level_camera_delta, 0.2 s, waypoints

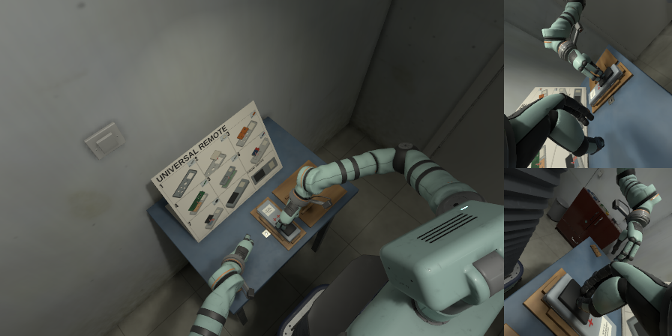R 84 1068 402, -3 100 2, -74 -1 -68, 7, tips 13 30 103, 17 49 105, 4 51 105. L -58 1040 308, -13 95 28, -47 19 -86, 30, tips 12 -17 104, 18 -61 106, 4 -60 105. Base. Camera 1126, -3 86 50, 100 3 0

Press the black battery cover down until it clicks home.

R499503500498500497505t500496501i500503501m500501501 L500500500t500499500i500500500m500500500 B500500500
